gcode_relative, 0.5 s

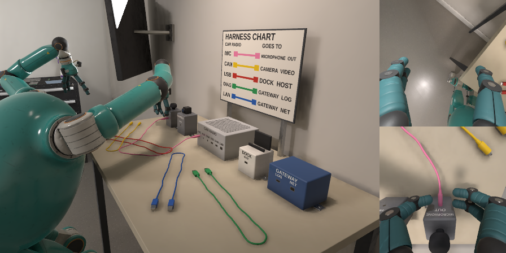R 598 48 60, -4 0 -100, 19 98 0, 34, tips 0 -26 130, 12 25 131, -12 25 131. L 340 419 165, 24 9 -97, 33 -94 0, 126, tips 0 75 145, 12 -74 147, -12 -74 147. Base. Camera -184 -991 432, 65 69 -31, 73 -68 0

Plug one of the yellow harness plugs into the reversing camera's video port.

T1 G91 G1 X-40.7 Y75.2 Z1.9 A1.9 B-0.9 C18.0 S47.5
